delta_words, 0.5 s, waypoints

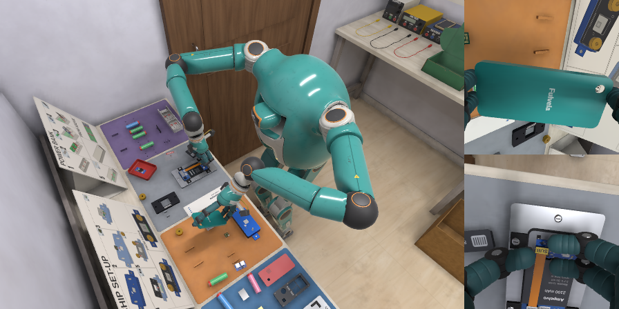R -128 975 764, 6 100 5, 70 -1 -71, 10, tips 0 -14 129, 12 13 130, -12 14 130. L -68 878 442, -54 79 -29, -63 -61 -49, 120, tips 0 70 145, 12 -66 147, -12 -68 147. Base. Camera 1008, 0 78 63, 100 0 0

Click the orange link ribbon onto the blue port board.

R right 1 down 4 tipaway 0 open 2t500499501i500502501m500501501 L right 0 close 15t500488503i500510502m500509502 B500500500
